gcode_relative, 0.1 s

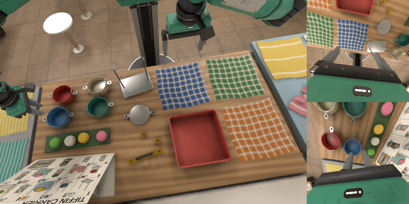R 558 -521 225, -1 1 -100, 93 36 0, 30. L 492 94 378, 0 0 -100, 0 -100 0, 110. Base. Camera 816 -29 763, -36 -1 -93, 14 99 -6

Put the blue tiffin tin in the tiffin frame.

T1 G91 G1 X4.9 Y-8.8 Z-10.3 A0.2 B0.1 C-4.0 S30.0
